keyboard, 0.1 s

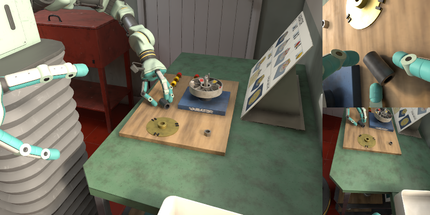R -183 207 362, 48 45 75, 78 18 -60, 142, tips 0 -82 147, 71 41 147, -71 41 147. L -7 463 809, 31 66 -68, -93 37 -6, 48, tips 0 32 146, 28 -16 146, -28 -17 146. Base. Camera 1323, -1 52 85, 100 3 0

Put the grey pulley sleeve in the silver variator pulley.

L> x3 thumb 0 -4 0 index -3 2 0 middle 3 3 0
